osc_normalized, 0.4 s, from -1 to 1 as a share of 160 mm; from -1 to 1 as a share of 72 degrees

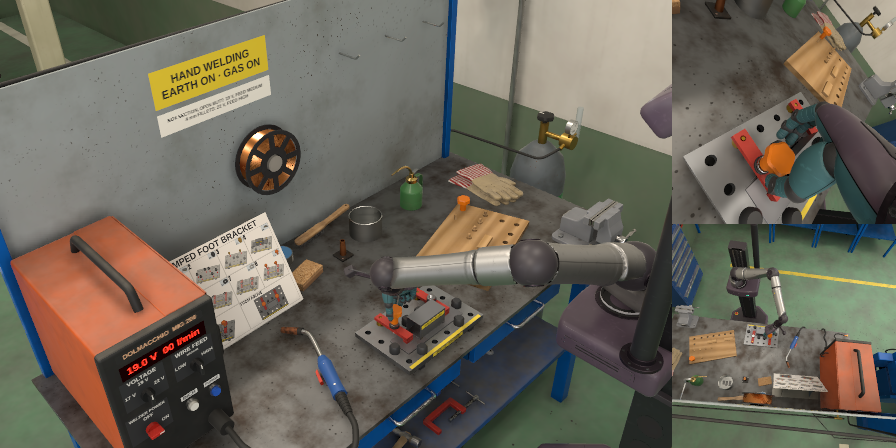R 510 337 109, 0 0 -100, 44 -90 -1, 47, tips 15 16 124, 24 77 125, 7 78 126, -10 40 66, -22 39 60. Base. Camera -436 1335 1332, 63 -54 -57, -67 -74 -5

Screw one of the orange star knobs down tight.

[-0.001, -0.005, -0.004, 0.003, 0.001, 0.645, 0.03, -0.001, 0.006, 0.000, 0.000, 0.000, 0.000, 0.000, 0.000, 0.000, 0.000, 0.000, 0.000, 0.000, 0.000, 0.000, 0.000, 0.000, 0.000]
